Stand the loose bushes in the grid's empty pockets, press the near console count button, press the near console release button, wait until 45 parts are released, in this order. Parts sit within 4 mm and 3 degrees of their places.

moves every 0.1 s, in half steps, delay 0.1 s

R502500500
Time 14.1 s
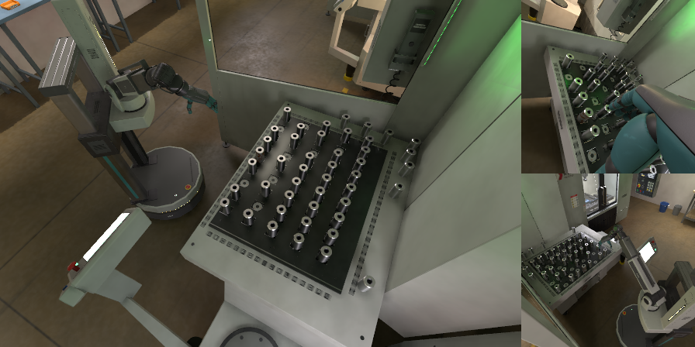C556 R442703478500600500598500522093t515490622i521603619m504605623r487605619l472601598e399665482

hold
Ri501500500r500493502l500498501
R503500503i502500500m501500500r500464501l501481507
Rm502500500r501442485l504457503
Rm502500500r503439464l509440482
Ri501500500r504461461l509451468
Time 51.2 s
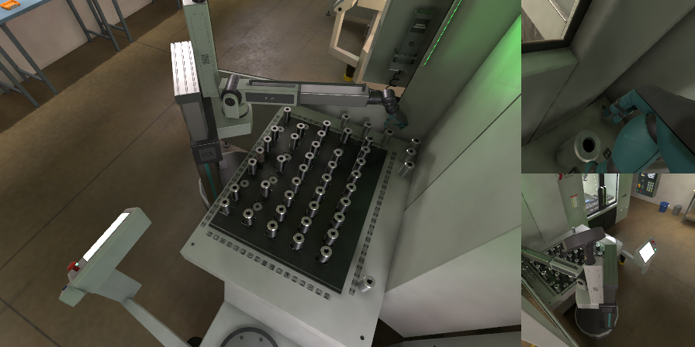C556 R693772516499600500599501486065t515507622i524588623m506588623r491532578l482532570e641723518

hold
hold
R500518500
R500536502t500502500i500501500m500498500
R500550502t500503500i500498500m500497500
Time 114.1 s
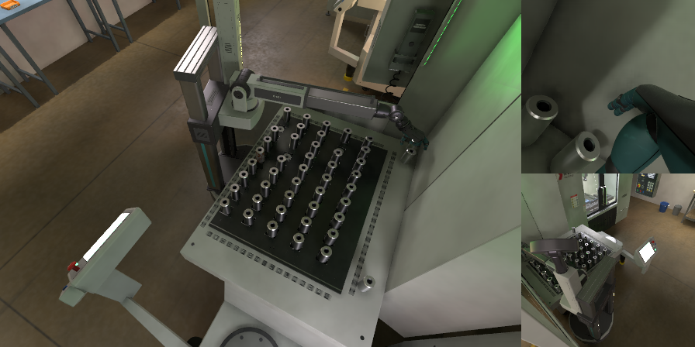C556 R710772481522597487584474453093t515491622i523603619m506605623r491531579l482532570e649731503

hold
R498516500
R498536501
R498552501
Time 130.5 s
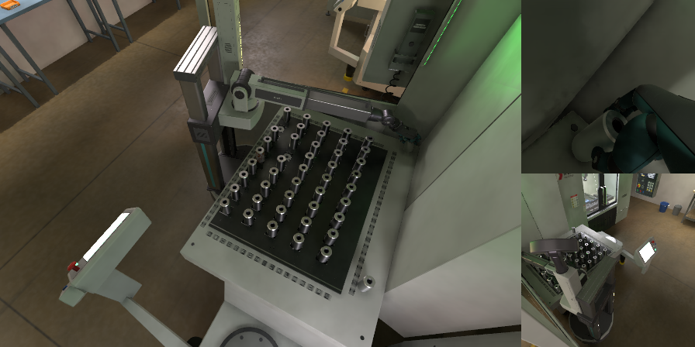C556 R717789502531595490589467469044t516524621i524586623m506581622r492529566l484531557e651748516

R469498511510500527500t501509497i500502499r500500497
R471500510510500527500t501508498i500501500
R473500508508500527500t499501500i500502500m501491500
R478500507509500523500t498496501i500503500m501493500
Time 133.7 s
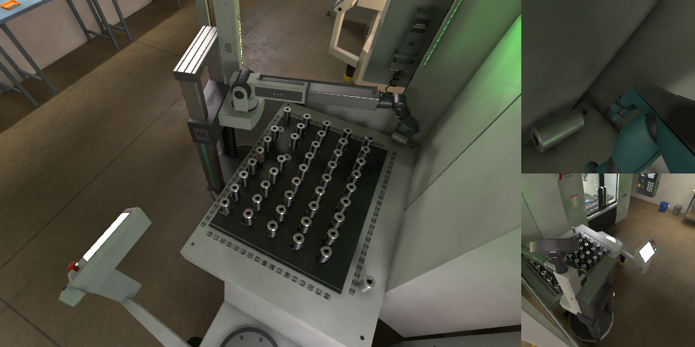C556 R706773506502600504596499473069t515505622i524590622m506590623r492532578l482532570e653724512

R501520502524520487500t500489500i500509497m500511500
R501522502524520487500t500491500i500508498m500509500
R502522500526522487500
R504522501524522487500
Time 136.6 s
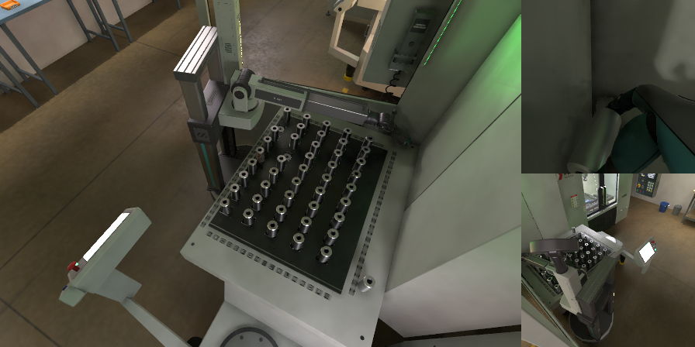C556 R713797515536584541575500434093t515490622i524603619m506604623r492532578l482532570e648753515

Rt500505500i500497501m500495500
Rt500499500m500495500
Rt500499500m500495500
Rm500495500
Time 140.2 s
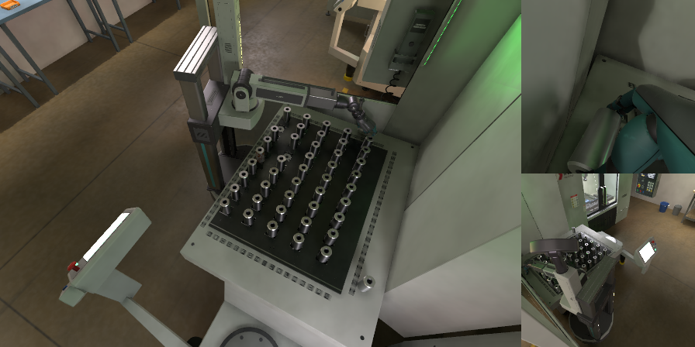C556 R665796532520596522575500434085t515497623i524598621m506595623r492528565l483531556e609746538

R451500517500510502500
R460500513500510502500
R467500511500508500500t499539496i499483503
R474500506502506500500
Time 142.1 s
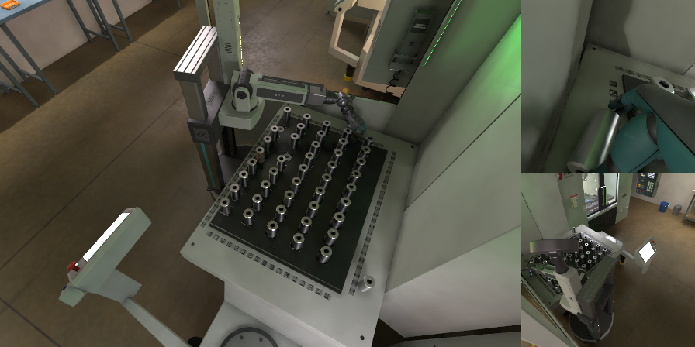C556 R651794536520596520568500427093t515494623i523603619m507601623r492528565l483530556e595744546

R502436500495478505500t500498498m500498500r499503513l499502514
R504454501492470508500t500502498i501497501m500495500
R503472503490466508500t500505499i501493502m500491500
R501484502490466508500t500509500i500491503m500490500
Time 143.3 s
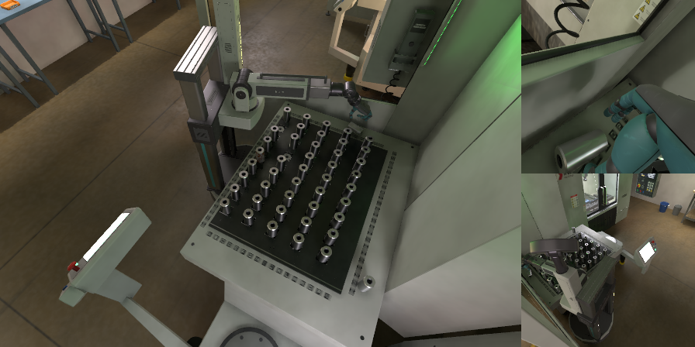C556 R651777539500600504599500484067t515505622i524588623m506588623r491531578l482532570e598727540

R499500504487464501500
R499500504488464499500
R499500504488466499500
R499500504488466497500
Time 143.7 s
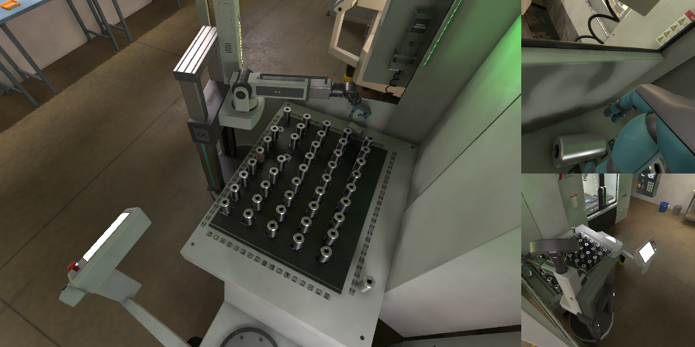C556 R650776539501600494599500510068t515506622i524589623m506589623r491531578l482532570e598727539

R499500506488466497500
R497500503488466497500
R497502503489464495500
R497502503489466495500
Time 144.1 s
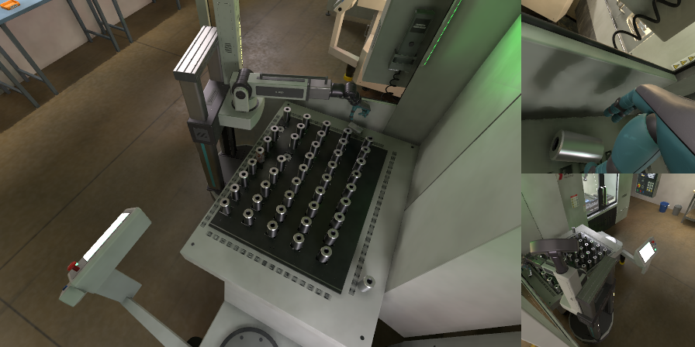C556 R650776541505599485594500535068t515506622i524589623m506589623r491531578l482532570e598727538

R497500503489466495500
R498500501491468494500
R498500501493472494500
R498502501493478494500
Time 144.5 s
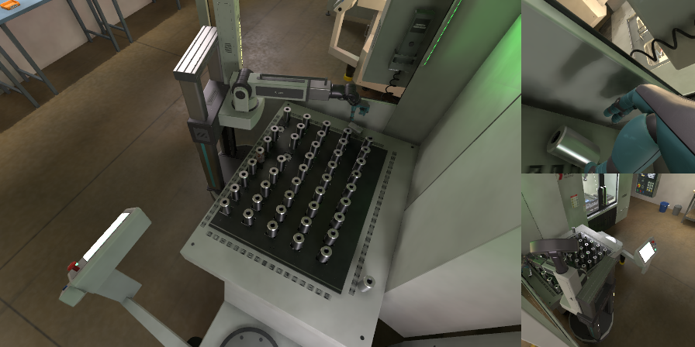C556 R650776541514597480582500558068t515506622i524589623m506589623r491531578l482532570e597728536

R500502500495484497500
R500500500499490498500
hold
R500500498500500500500
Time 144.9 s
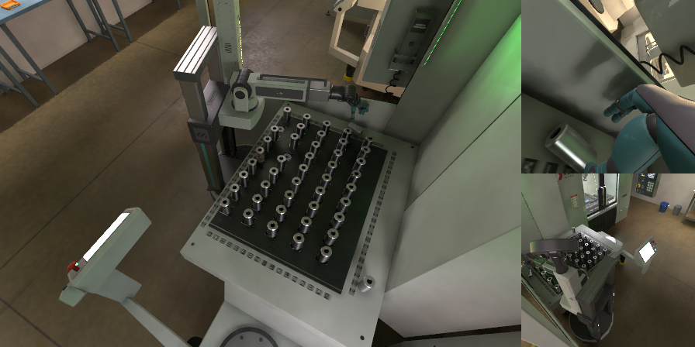C556 R649776542520595478574500568068t515506622i524589623m506589623r491531578l482532570e597728535

hold
hold
R498522500
R496546501502498500500
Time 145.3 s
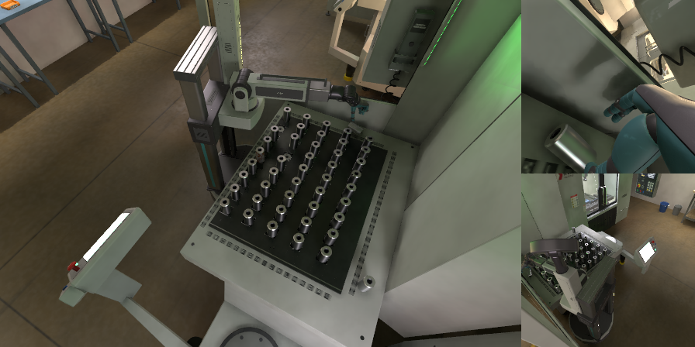C556 R649776542520595478574500568068t515506622i524589623m506589623r491531578l482532570e597728535

R496568501
R498576500t500502500m500498500
R500574498t500504500i500497500m500496500
R500562498t500505500m500495500
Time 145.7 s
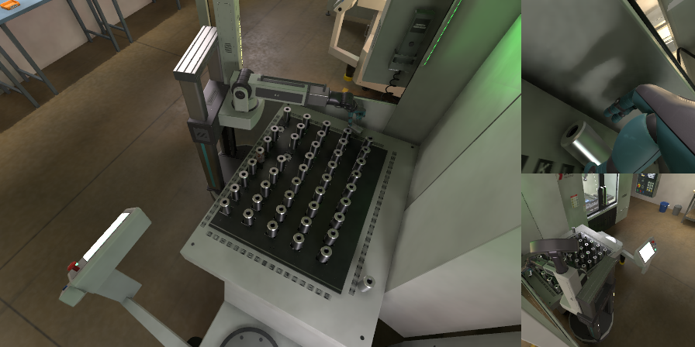C556 R649789542520596479573500568068t515506622i524589623m506589623r491531578l482532570e596739535

R500546500i500496500m500496500
R500532500t500503500i500497500
R500516498t499500500i500499500
Rt500510499i500494500m500493499r500499497l501500498
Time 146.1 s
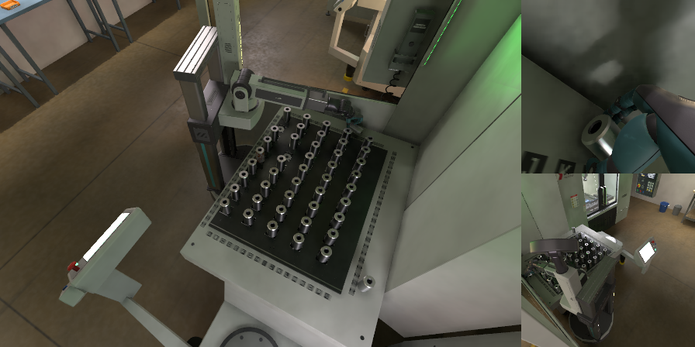C556 R649800542520596479573500568058t515511622i524584623m506584623r491531578l482532570e596748535

Rt499500500i500499500m500499500r500500499l500500501
Rt500504500i500498500m500497500l500500501
Rt501512498i499493500m500493499r500499497l501500499
Rt501500500i500497500m500497500r500500501l500501501
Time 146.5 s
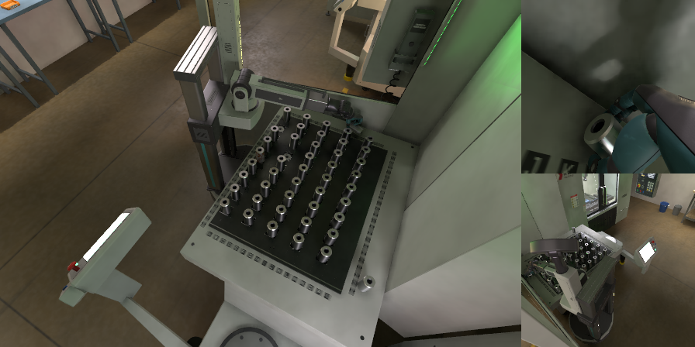C556 R649801542520596479573500568052t515514622i524581623m506581623r491531578l482532570e596748535

Rt500496500i500497500m500496500r500500501
Rt500501500i500497500m500498500r500500501
Rt501516497i499490499m500492498r500499497l501500498
Rt502529492i499484497m499487496r500499496l502499496
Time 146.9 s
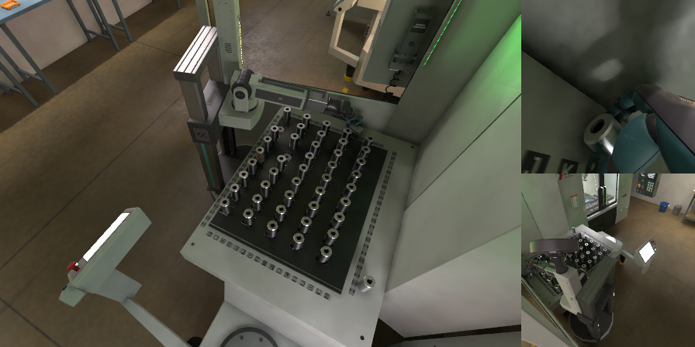C556 R649801542520596479573500568046t515515622i523577623m506576623r491531578l481532570e596748535

Rt503531490i499483497m499484495r500499496
Rt503532490i499483497m499483495r500499496l502499496
Rr500499496l501499496
Rt502532489r500499496
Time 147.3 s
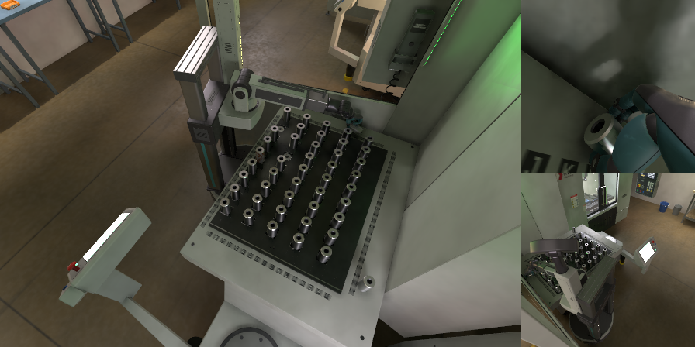C556 R649801542520596479573500568039t516519622i524573623m506574622r492530574l483531565e596748535

Rr500499496l501500496
Rr500499496l501500496
hold
R502494499r500499496l500500497
R503490497
R505484495r500500496
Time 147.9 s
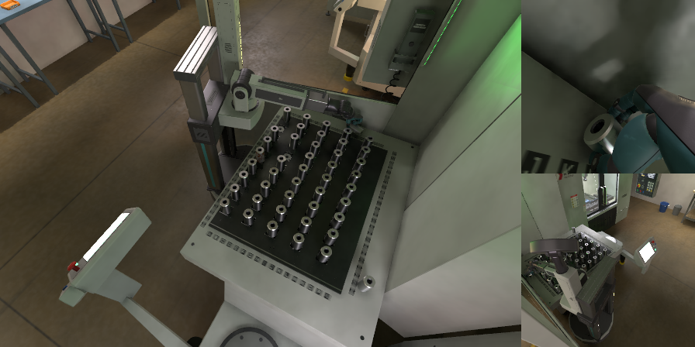C556 R649801542520596479573500568039t516519622i524573623m506574622r492528568l484531559e597748535

R506480493
R506476491
R509470490501500502500
R511468486506500508500r500501497
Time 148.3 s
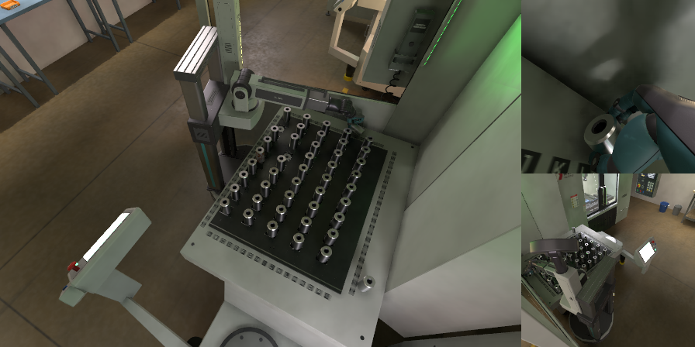C556 R650798541520596479573500568040t516518622i524572623m506574623r492528566l483531557e598746534

R514470483514500511500
R515474479515500514500
R518474477517500514500
R520478478517500516500
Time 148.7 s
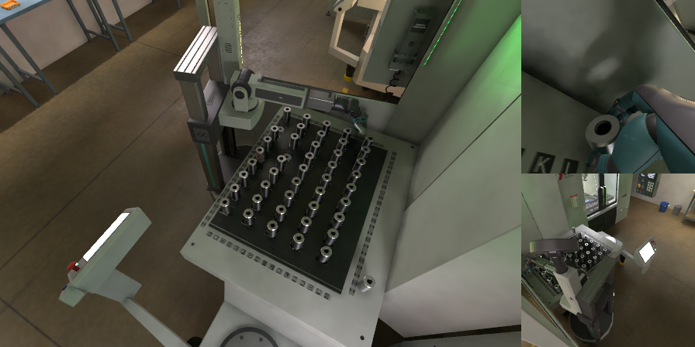C556 R652793538512598487573500568040t516518622i524572623m506574623r492529564l483531557e604741528

R520482476517500516500
R522484476517500514500
R522486474517500514500
R522490474515500516500
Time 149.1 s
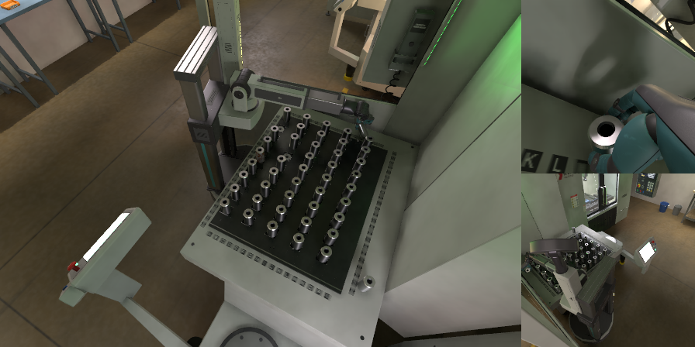C556 R656789534500600500573500568039t516518622i524571623m506574623r492529564l483531557e614738518

R522494474515500516500
R522500474517500514500
R522502476516500512500
R520504478514500511500
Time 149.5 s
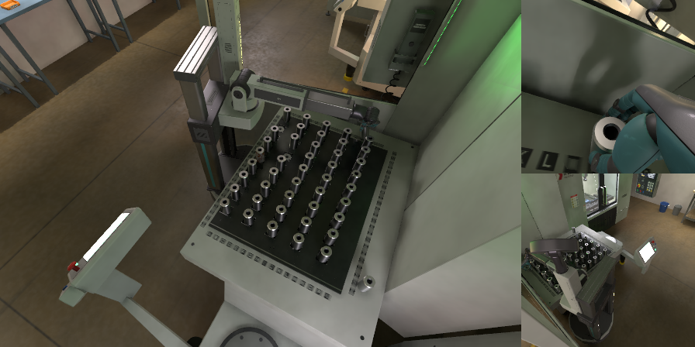C556 R661788529489599512573500569038t516519622i524569623m505574623r492529564l483531557e625738509

R517506481514500511500t501532489i498489498m500482494l501500500
R514508483512500511500t498521492i499490498m500478493
R511512486510502511500t500507497i499494498m500492498
R509516490t501496502i500499499m500505502r500501500l500500501
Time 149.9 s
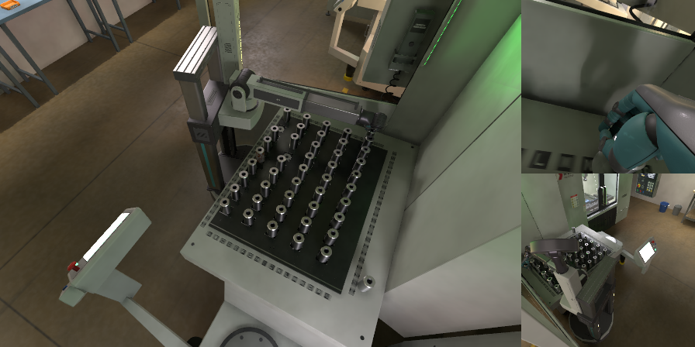C556 R664788526481596521573499569000t517547613i522557620m506559618r492528563l483531556e632740501

Rt501492503i500503500m500510503r500500501
R501518496501500504500t501492503i500504500m500510502
Rt500493502i500503501m500507501
Rt500496501i500503501
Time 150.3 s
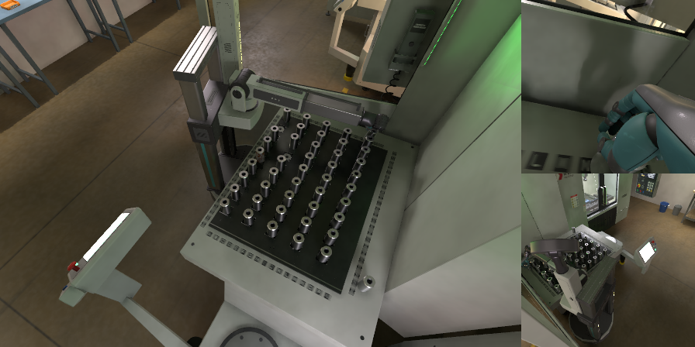C556 R665787525480595523573499569006t518541616i522558620m506566621r492528564l482531556e634740500

Rt500496501i501504501m500504501
Rt499488503i501510501m500508501r500502505l500500502
Rt498482504i501516502m500512501r500501507l500501508
Rt498481504i501519502m500514501r500504513l500500506
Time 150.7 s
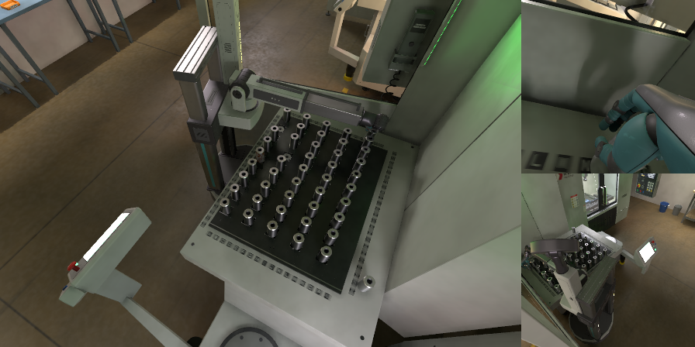C556 R665788525480595523573499569018t518534618i523564621m506572621r492528564l482530557e634740500

Rt498480503i500515501m500514501r500504512l500501509
Ri500512500m500508501r500503510l500501505
Rr500504509l500502506
Rt499496500l500501504
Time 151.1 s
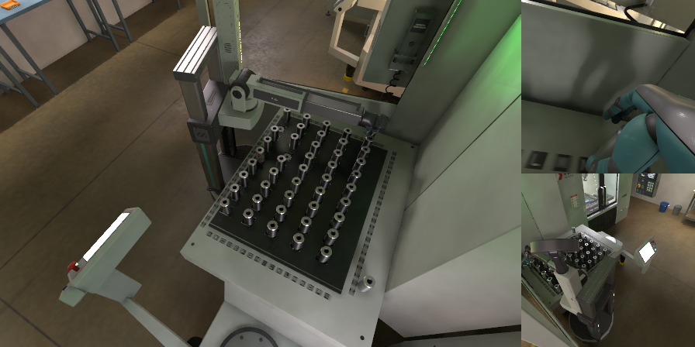C556 R665787525481595523573498569060t516511622i523584623m506588623r491531577l482531566e634740500

Rm500499500
R504518493r499503506l500500502
R509518488
R511518486r499502505
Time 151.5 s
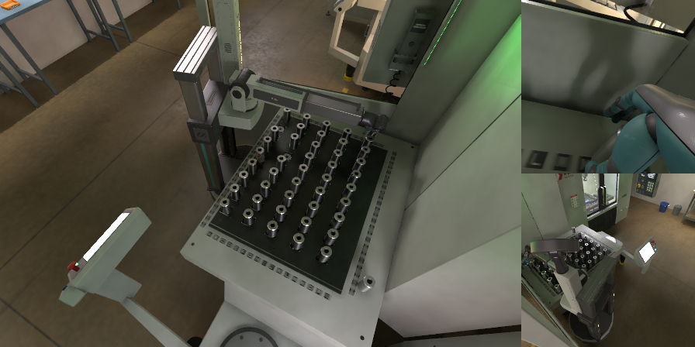C556 R665787525481595523573499568066t515507622i523588623m506588623r492532579l482532570e634740499

R511518486
R509518486
R509516488r500502505
hold
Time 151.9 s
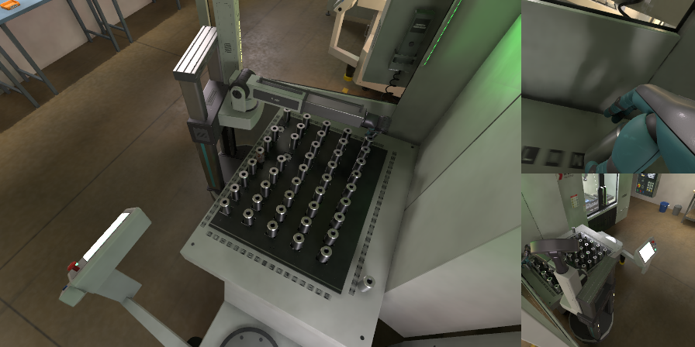C556 R668788522480595523573499568066t515507622i523588623m506588623r491532579l482532570e637740497

R501516496
Rr500501504
hold
hold
R494514501
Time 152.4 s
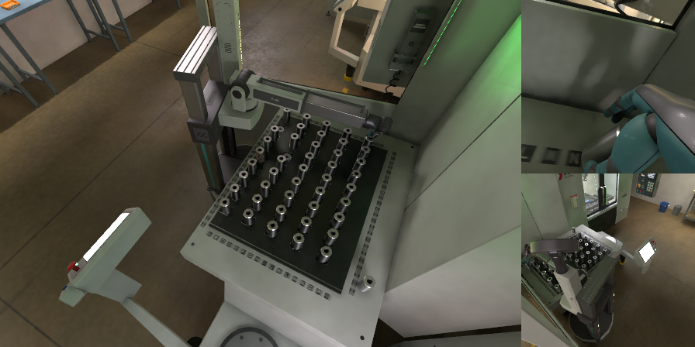C556 R669788521480595523573499568065t516507622i523588623m506588623r491532579l482532570e638740496

R489514502r500500504
R485514503r500500503
R483514504
R480516506
